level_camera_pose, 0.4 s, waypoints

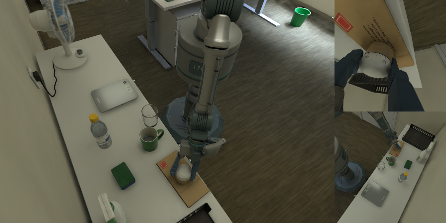R 111 809 291, -10 85 -52, 99 1 -17, 64. Camera 862, 2 80 60, 100 -2 0
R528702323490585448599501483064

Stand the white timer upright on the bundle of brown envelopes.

R527703323490585448598501482052
